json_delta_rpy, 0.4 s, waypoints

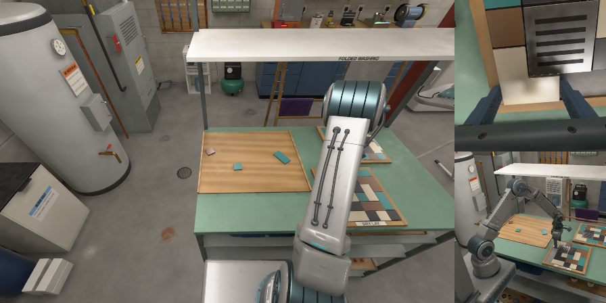R 522 -265 27, 0 0 -100, -100 -4 0, 78. Base. Camera 4 151 717, 69 1 -72, 2 -100 0

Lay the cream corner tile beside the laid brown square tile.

{"arm": {"position": {"x": 0.0, "y": 0.0, "z": 0.4}, "grip": 0.85}, "base": {"forward": 0.2, "left": 0.0, "turn_left": 0.0}}
